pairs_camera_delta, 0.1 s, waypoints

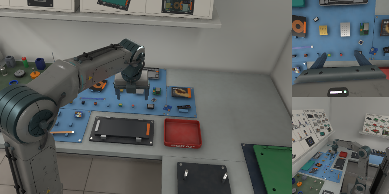R -50 -3 914, -2 57 82, 100 2 1, 91. Base. Camera 666, 3 -74 -67

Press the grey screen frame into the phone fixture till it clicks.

position x=+11 y=-45 z=+62 rotation rx=-3.6 ry=-16.9 rz=-22.4 | base forward=+1 left=+0 turn_left=+0.1
